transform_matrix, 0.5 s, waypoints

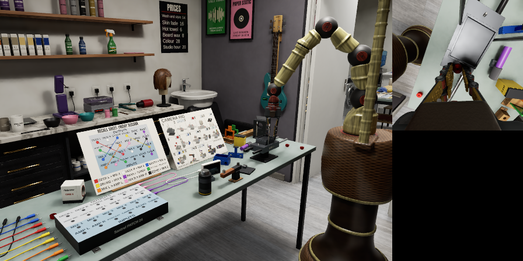R 466 166 123, -1 0 -100, 92 38 0, 23. Base. Camera -264 1743 629, 62 -74 -27, -77 -64 -1
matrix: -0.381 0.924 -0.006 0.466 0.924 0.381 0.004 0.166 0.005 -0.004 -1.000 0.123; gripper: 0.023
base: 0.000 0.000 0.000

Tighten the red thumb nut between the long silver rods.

matrix: -0.105 0.995 0.004 0.465 0.994 0.105 0.006 0.166 0.006 0.005 -1.000 0.123; gripper: 0.015
